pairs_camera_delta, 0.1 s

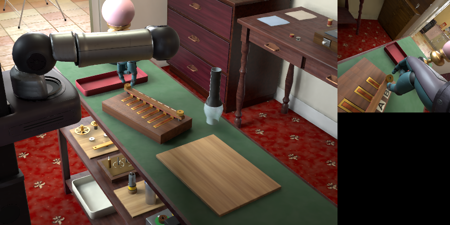R -159 -120 1856, -1 87 50, -79 -31 53, 18, tips 15 23 125, 15 68 125, 6 44 66, -10 41 58, -22 41 52. Base. Camera 940, 2 -86 -51

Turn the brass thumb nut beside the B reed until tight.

position x=-4 y=+0 z=-1 rotation rx=+0.5 ry=-30.8 rz=-17.6 grip=+1 thumb thumb_x=+0 thumb_y=+0 thumb_z=+0 index index_x=+0 index_y=+1 index_z=+1 middle middle_x=+0 middle_y=-1 middle_z=+7 ring ring_x=+0 ring_y=-1 ring_z=+5 little little_x=+1 little_y=-2 little_z=+6 | base forward=+0 left=+0 turn_left=+0.0
